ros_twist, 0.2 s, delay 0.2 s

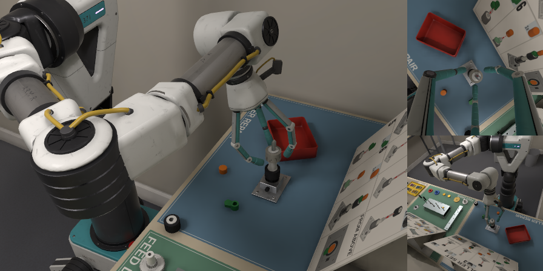R 508 6 885, 31 14 -94, 43 -90 1, 51, tips 0 -32 200, 27 16 199, -28 16 199. Camera 705 -646 1476, -38 68 -62, 90 44 -7

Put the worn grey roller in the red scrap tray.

twist: {linear: {x: 0.000, y: 0.000, z: 0.000}, angular: {x: 0.00, y: 0.00, z: 0.00}}
gripper: {position: 0.039}
thumb: {thumb_x: 0.000, thumb_y: 0.015, thumb_z: 0.000}
index: {index_x: -0.008, index_y: -0.004, index_z: 0.000}
middle: {middle_x: 0.008, middle_y: -0.004, middle_z: 0.000}
